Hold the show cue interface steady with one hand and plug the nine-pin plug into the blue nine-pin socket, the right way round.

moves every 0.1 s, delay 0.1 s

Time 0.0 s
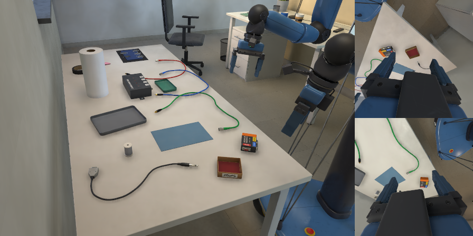C531 R570603517487599489599512493094e650567547 L581599412474596505439488422094e665567441

hold
B500501499
B499504495
B498507491
B496511486
B495515482
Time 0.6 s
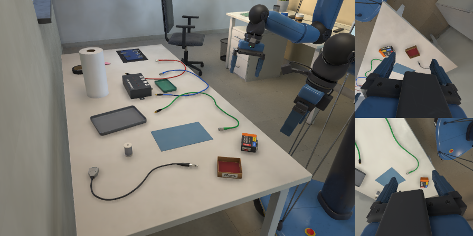C531 R570604517487599489599512491094e652567546 L580599412474596506438488423094e664567440

B495518477
B494521472
B493525468
B492529465
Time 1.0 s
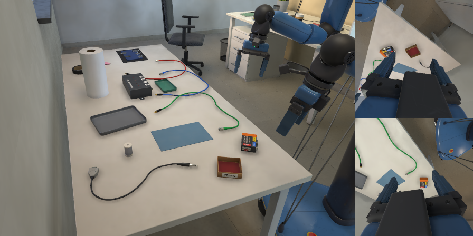C531 R575603517486599490598512484094e658567540 L578599411475596507432488427094e663567434

B491531461
B490534457
B490537454
B490539450
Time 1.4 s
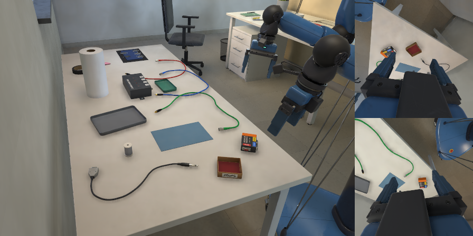C531 R582604516485599491596512474094e668567529 L573599411476597510425488435094e661567423

B489541447
B489544445
B488546442
B488547440
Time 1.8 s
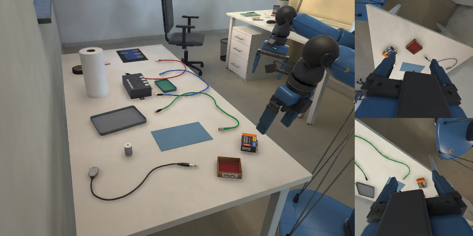C531 R593603514484599494590512458094e679567513 L566599411478596514415488449094e655567409

B487549439
B487550438
B487550436
B488551435
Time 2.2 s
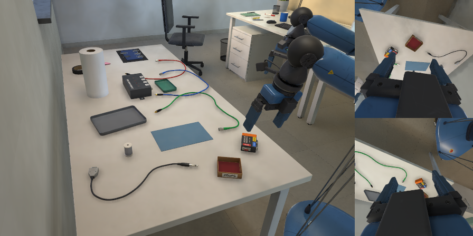C531 R605603508483599497580512442094e689567491 L559599413481596518407488466094e646567394

B487552435
B487552435
B487551435
B487551436
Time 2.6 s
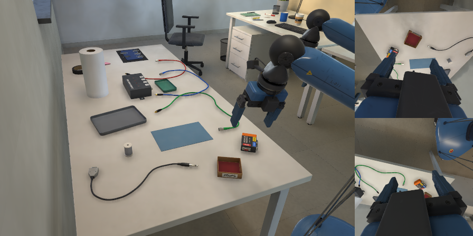C531 R615603501483599500567512427094e695567467 L551599416485596521402488485094e633567380

B487550437
B487549438
B488547440
B488546442
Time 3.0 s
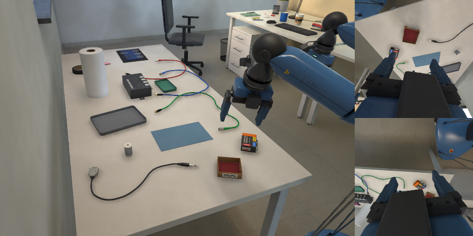C531 R624603491483599504552512415094e696567443 L545599421489596524401488504094e618567370

B489545443
B489542447
B489540449
B489538452
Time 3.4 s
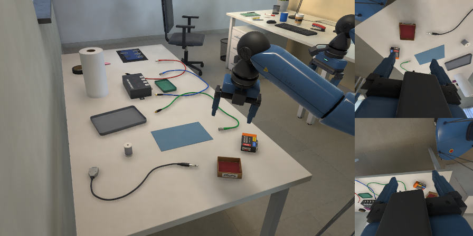C531 R630603482484599507536512408094e692567422 L540599426494596526403488521094e603567363

B491535456
B491532459
B492529463
B493526467
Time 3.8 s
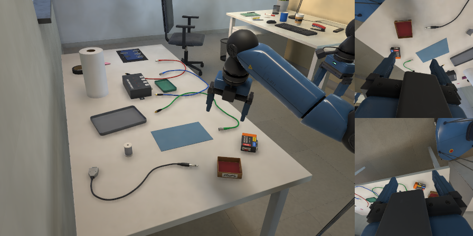C531 R634603473485599509523512403094e687567406 L537599430497596526407488535094e590567360

B494523471
B494519475
B495516480
B496512484
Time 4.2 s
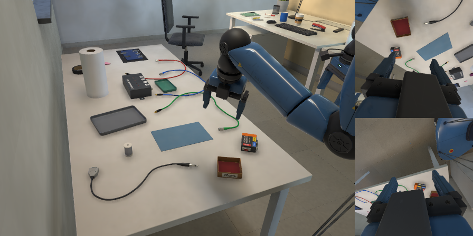C531 R635603468486599510515512402094e682567395 L535599434500596526410488542094e582567359

B497509489
B498505494
hold
hold
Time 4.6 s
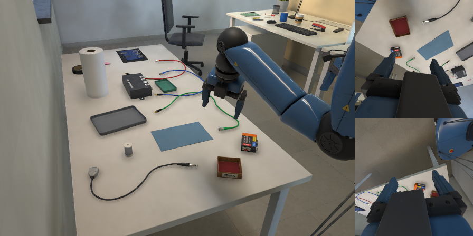C531 R636603465487599511510512401094e680567391 L534599435501596526412488546094e579567358

R493497501499497500500 L488498498500509503497
R484494502498494500497 L473496496501519506491
R476491503497492500500 L460494494502526508500
R471489504497491500495 L451493492502531510486
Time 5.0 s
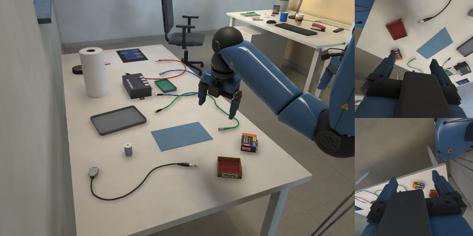C531 R633602466486599508515510402094e679567394 L529598434500596527420484558094e577567360

R469488504497490500500 L448493491501534511500
R469488503497490501500 L449493491501535511492
R471488503497490502500 L450493492502534512500
R471488504496489502497 L450492492502534513494
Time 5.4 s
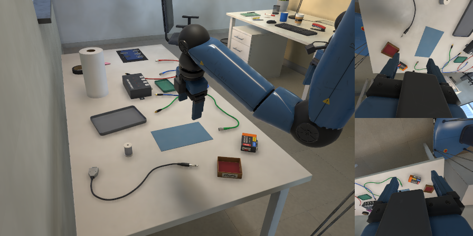C531 R620597467485599502529506405089e671565404 L507595431500595530461472588075e567566367

R471488504496489501500 L450492491501534513500
R470488503497490501500 L449492491501534513495
R470488503497490502500 L450493492501534513500
R470488504497490502496 L449493492501534513494
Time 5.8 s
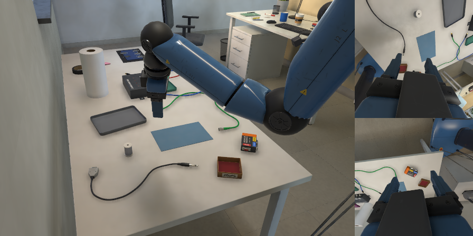C531 R607592469484598494544502410086e662561413 L485592427499594533515467593064e552562372

R470488504497490503500 L450492491501534514500
R470488504497490503500 L450492491501534514495
R471488504497490503500 L450492491500533515500
R471488503497490503496 L450492492500533515495
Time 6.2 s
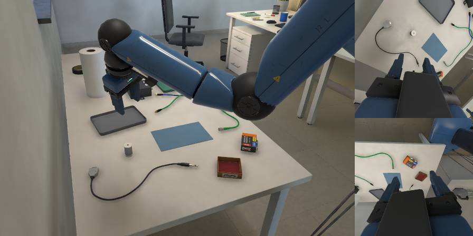C531 R593587471482597487557499418082e653555421 L462589424498593536565474571053e535554375

R470488503498490503500 L451492492501533515500
R470488504498490503500 L453492492501531514500
R470488504497490503500 L460494493500526512500
R471487504497490504497 L469495495500520510500
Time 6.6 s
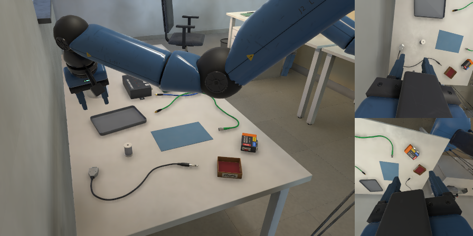C531 R580582473481596480570499428078e644547428 L440586420497592539595491530048e519542375

R475489503498492504500 L483497497500511506500
R480491502498493503500 L494498499500504503500
R489494501
hold
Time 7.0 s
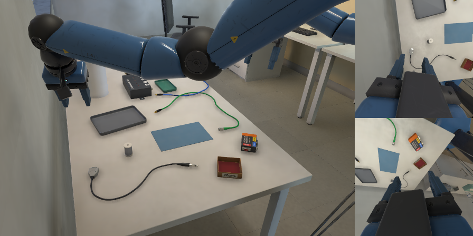C531 R569578474479594473579499438075e636538434 L431585419496592540599500511048e511535375

R501500500 L501499500500500500500
hold
hold
R500502500 L500503500
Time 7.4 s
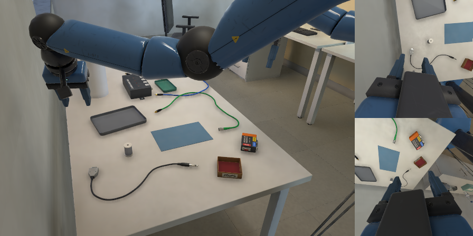C531 R568577474479594473579500439075e635537435 L432585419496592540599500511048e511535375

R500507500e500507500 L500507500e500507500
R501512500e500514500 L501511500e500514500
R501516500e500518500 L500515500e500518500
R500519500e500519500 L500520501e500519500
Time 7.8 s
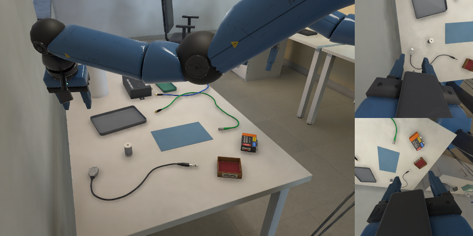C531 R568580474479594473579500439075e635540434 L432588419496592540599500511048e511538375

R500524500e500521499 L500524500e500520500
R500525500e500521499 L500525500e500521500
R500523500e500521499 L500522500e500521500
R500520500e500521500 L500520500e500521500
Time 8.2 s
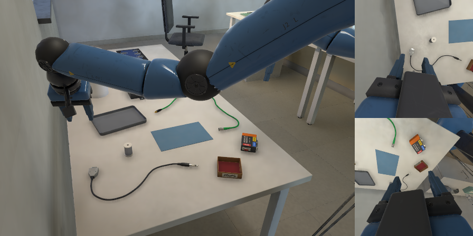C531 R568591474479594473579500439075e635549434 L431598419496592540599500511048e511546375

R500519500e500521500 L501520500e500521500
R500520500e500521500 L501520500e500521500
R500521500e500521500 L500520500e500521500
R500521500e500522499 L500521500e500521500
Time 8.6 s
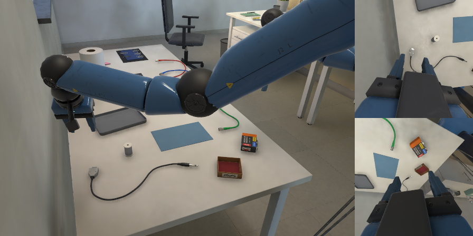C531 R568600474479594473579500439075e635559434 L432607419496592540599500511048e511556375

R500521500e500522499 L500521499e500521500
R500520499e500521500 L500520499e500521500
R501520499e500521500 L500520500e500521500
R501520500e500521500 L500520500e500521500
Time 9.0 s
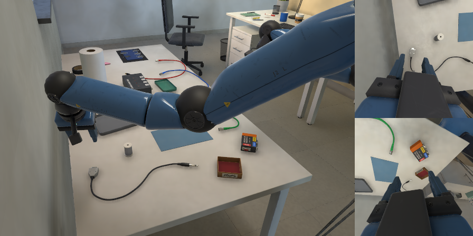C531 R568609474479594473579500439075e635568434 L431617419496592540599500511048e511565375

R500521500e500521500 L501520500e500521500
R500520500e500521500 L501520500e500521500
R500519500e500521500 L500520500e500520500
R500520500e500521500 L500520500e500520500
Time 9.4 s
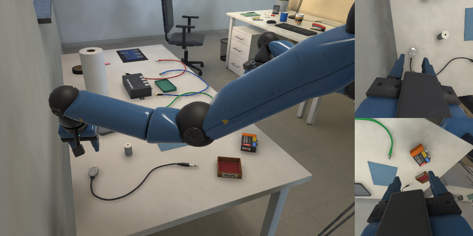C531 R568619474479594473579500439075e636577434 L432626419496592540599500511048e512575375

R500520500e500520500 L500520500e500520500
R501519500e500520500 L500519500e500520500
R501520500e500521500 L500519500e500520500
R500520500e500521500 L500519500e500521500
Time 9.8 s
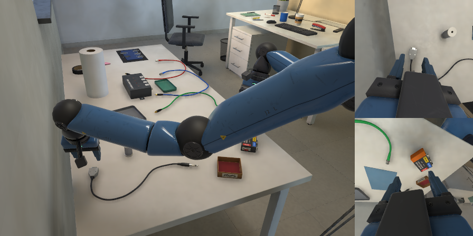C531 R568627474479594473579500439075e635586434 L432635419496592540599500511048e511584375

R500518500e500521500 L500518499e500521500
R500513500e499519500 L500513499e500520500
R500508500e500512500 L500508500e500512500
hold
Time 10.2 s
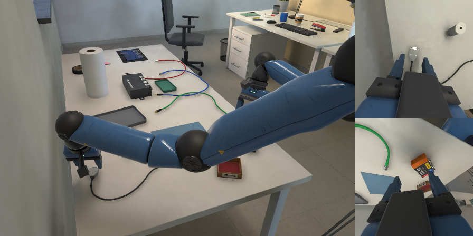C531 R568635474479594473579500439075e635595435 L431643419496592540599500511048e511593375

hold
hold
hold
hold
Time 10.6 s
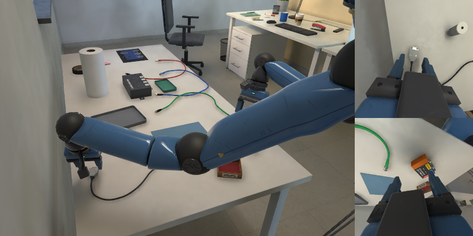C531 R568636474479594473579500439075e635596435 L431643419496592540599500511048e511594375

L499506501
L498512502500499500500
L498515504
L498516506
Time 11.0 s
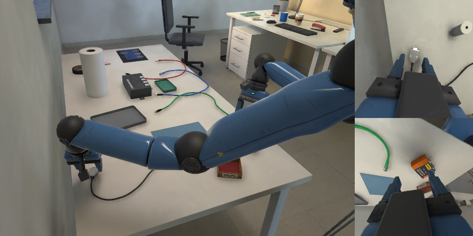C531 R568636474479594473579500439075e635596435 L431647420495592540599500512048e511593376

L499514506
L500511504
L500506502
hold
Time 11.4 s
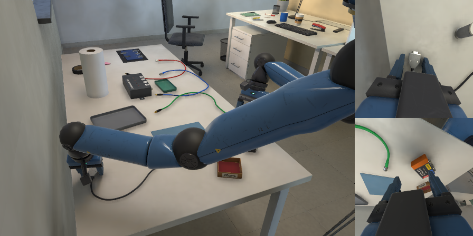C531 R568636475479594473579500439075e635596435 L431653422496592540599500512048e510591377

hold
L501500500500500500460
L501500500500500500460
L500500500500500500460
hold
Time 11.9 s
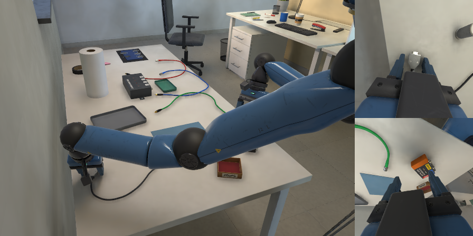C531 R568636474479594473579500439075e635596435 L431653422495592540599500512048e510591377

L500499500500500500460
L500499499500500500469
hold
L500500500
hold
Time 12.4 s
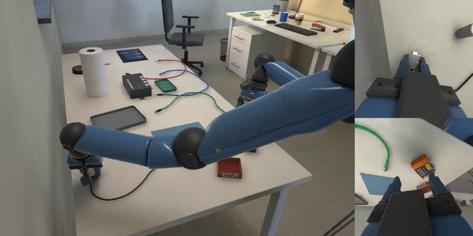C531 R568636474479594473579500439075e635596435 L430653422495592540599500512030e510591377

hold
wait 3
L505491501500499500500
L512481501
L519474502500498500500
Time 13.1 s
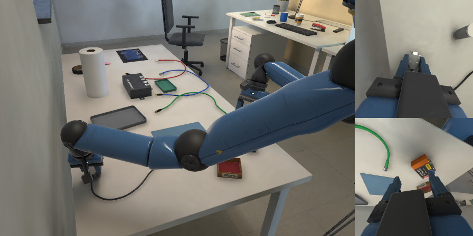C531 R568636474479594473579500439075e635596435 L431652422495592540599500512030e511592377

L525471504500497500500
L534475505500497500500
L542483505500496499500
L547491506500495499500
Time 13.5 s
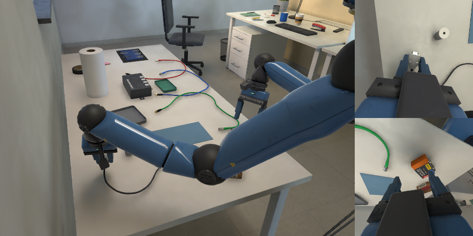C531 R568636474479594473579500439075e635596435 L444639424492592539598501517030e521603377

L550495507500495499500
L552498507500495499500
L552499507500495499500
L553500507500495499500
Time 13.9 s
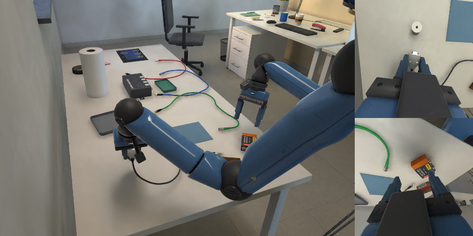C531 R568636474479594473579500439075e635596435 L466637427489592538597501525030e537614375

L553500507500495499500
L552500507500495500500
L552499507500495500500
L552499507500495499500
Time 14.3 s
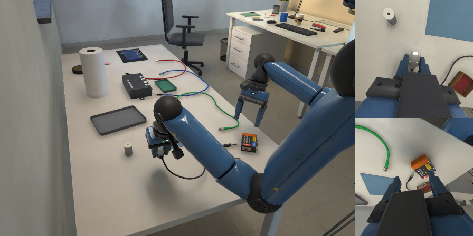C531 R568636474479594473579500439075e635596435 L489637429486592537594501533030e555622372

L552499507500495499500
L552500507500495499500
L552500507500495499500
L552499507500495500500
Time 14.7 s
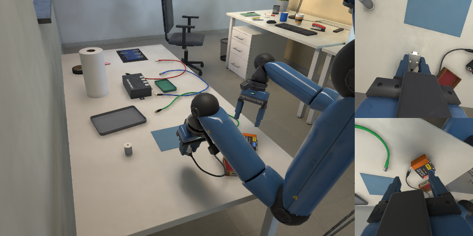C531 R568636474479594473579500439075e635596435 L512636432483592536591500541030e569625366

L552499507500495500500
L552499507501495499500
L551499507501495499500
L551500506500495499500
